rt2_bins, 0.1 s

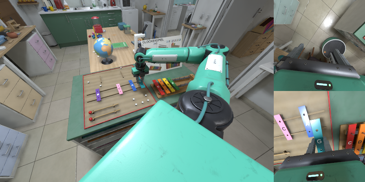R 457 -458 95, 0 0 -100, -44 -90 0, 27. L 442 446 319, 0 0 -100, 0 -100 0, 110. Base. Head -46 48. Camera 108 -57 579, 46 -48 -75, -72 -69 0

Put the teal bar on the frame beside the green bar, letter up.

0 116 114 129 128 128 128 254 128 128 128 128 128 128 0 128 128 128 128 128
